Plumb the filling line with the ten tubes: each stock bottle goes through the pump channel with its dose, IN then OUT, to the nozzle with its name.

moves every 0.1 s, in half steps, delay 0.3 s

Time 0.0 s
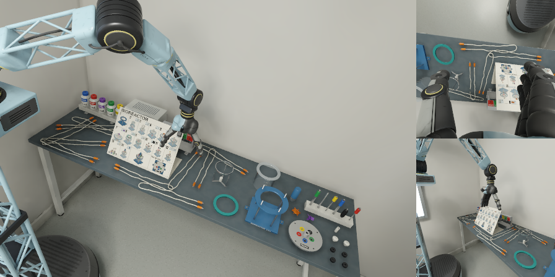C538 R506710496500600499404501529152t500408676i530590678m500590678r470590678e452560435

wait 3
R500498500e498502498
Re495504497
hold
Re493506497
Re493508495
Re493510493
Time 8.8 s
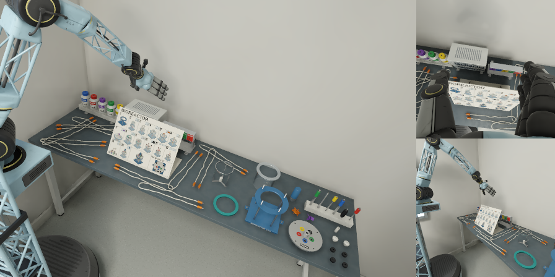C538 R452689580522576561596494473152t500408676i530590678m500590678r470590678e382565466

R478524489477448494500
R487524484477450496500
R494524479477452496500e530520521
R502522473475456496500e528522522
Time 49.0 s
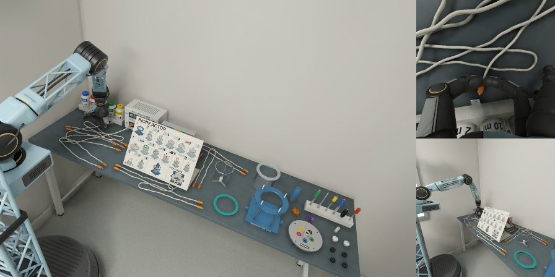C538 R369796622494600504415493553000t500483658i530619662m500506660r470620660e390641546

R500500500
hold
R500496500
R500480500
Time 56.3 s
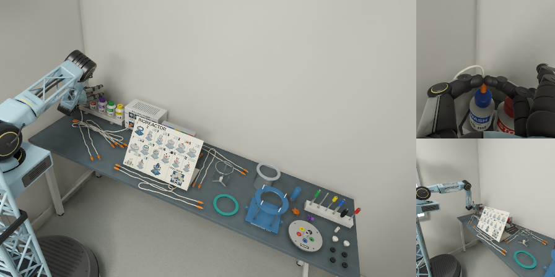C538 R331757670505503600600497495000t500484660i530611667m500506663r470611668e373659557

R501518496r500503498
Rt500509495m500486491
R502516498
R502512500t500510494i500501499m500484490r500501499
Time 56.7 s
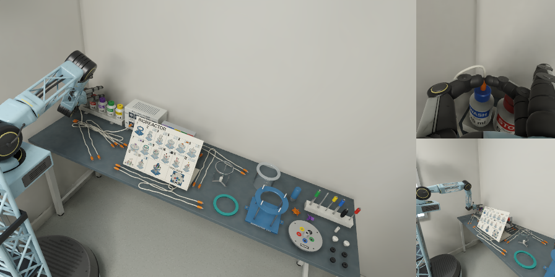C538 R332759669505504600600497495001t500484660i530612667m500508663r470616664e374659557

R502516500
R502520500t500511494m500483489r500499501
R502522498t500511493i500501499m500482488r500498502
hold
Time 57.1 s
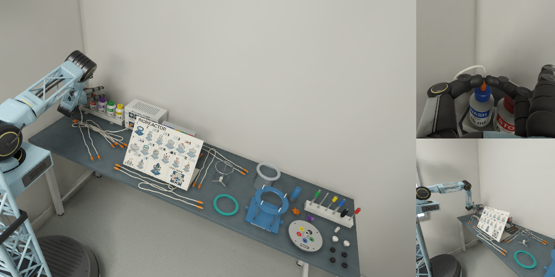C538 R332759669505504600600496495001t500484660i530618663m500508663r470618663e373659557

Rt500512492m500481487r500499500
hold
Rt500513492i500503498m500479486r500500499
Rt500514492i500502498r500495503
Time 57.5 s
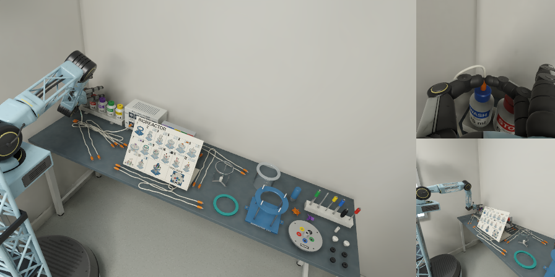C538 R331759669505504600600496495001t500484660i530615666m500508663r470616664e373660557

Rm500478485
R503520504t500515491m500477484r500495503
R501516508i500496503r500497502e492506503
R501520508t500515490i500494504m500476483r500498502e490506504
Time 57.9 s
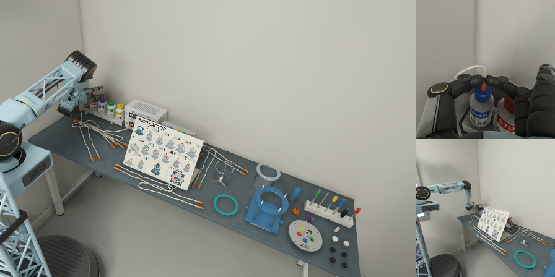C538 R331759669505504600600496495001t500484660i530615665m500508663r470614665e373660557

R501526504
Rt500516490m500474482r500498502
Ri500496502m500474481r500497502
hold
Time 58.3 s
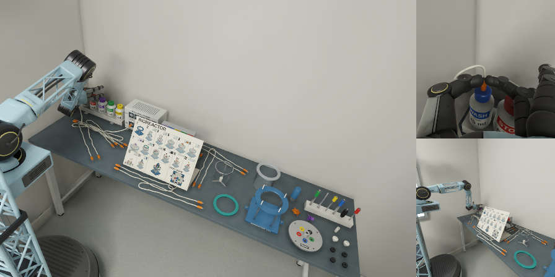C538 R332758670505504600600496495001t500484660i530614666m500508663r470609668e372659557

Rt500517489i500497502m500472480
hold
Rt500518488i500498501m500471478r500497501
hold
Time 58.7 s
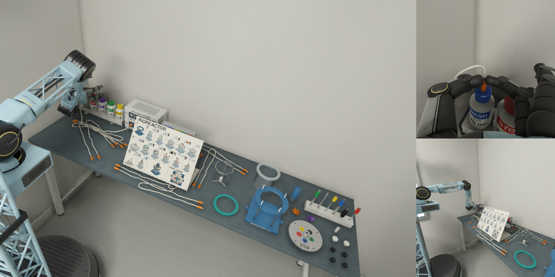C538 R332759670505504600600496495001t500484660i530607670m500508663r470608670e372659557

R500530500t500519487i500498501m500470477r500497502
R500534500
Rt500520487i500498501m500469476r500497502
R502534502
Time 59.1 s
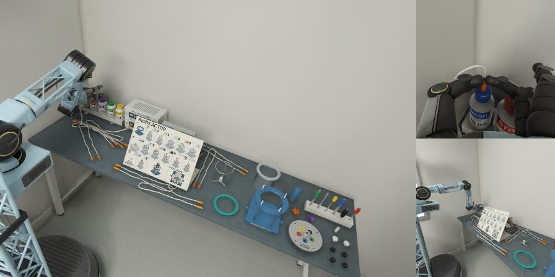C538 R331759670505504600600496495001t500484659i530605671m500508663r470605671e372659557

Rt500520486i500498501m500468474
Rt500521486i500498501m500467474r500497501
hold
Rt500522485i500498501m500466472r500497502
hold
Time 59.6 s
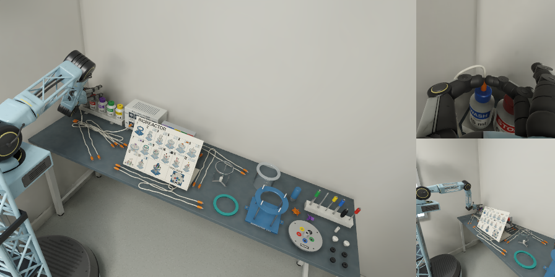C538 R331759670505504600600496496001t500484659i530603672m500508663r470604672e372660557

Ri500498501m500465471r500497502
R504534501
R508534501t500523484i500497502m500464470r500496502
R508534499
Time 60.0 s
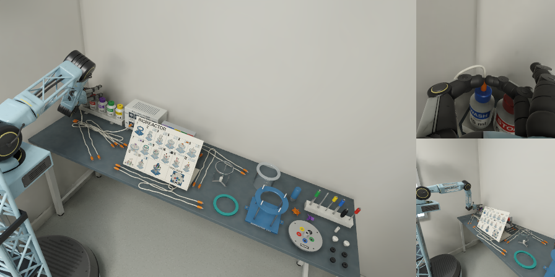C538 R331759670505504600600496496001t500484659i530601673m500508663r470602673e372660557

R503534495t500524483m500463468r500497501
R497534496
R494534499t500525482i500498501m500462467r500497501
R492534503
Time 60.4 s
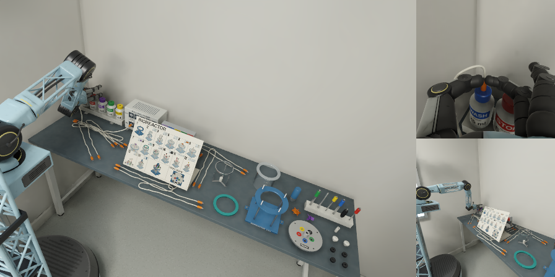C538 R332759670504504600600496496000t500484660i530598675m500508663r470599674e372660557

R497534509
R502534512i500498501m500461466r500497501
R510534509
R509534505
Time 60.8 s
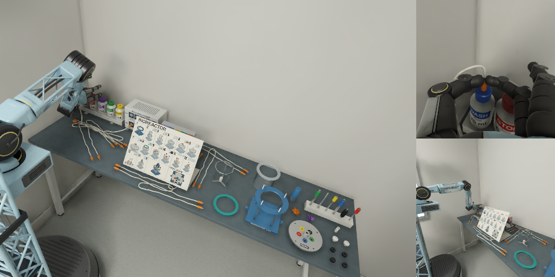C538 R331759670505504600600496495000t500485659i530597676m500508663r470597675e372660557

R504536499
R502536498
hold
R502534502
